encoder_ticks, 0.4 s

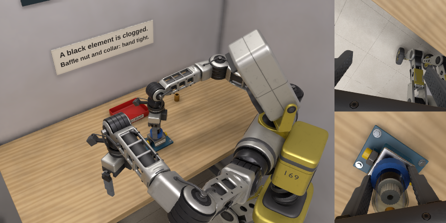R joints 96 6 -99 71 -81 84 -141, 492 13 72, 0 0 -100, 41 -91 0, 54. L joints -5 118 21 104 121 -96 22, 354 391 255, 0 0 -100, 0 -100 0, 110. Torso joints 367. Base. Camera -87 854 1047, 40 -65 -65, -85 -53 1
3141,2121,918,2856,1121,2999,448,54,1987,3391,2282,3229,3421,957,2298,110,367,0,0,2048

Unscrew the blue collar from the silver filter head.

3133,2120,932,2850,1113,3012,183,44,1987,3391,2282,3229,3421,957,2297,110,367,0,0,2048
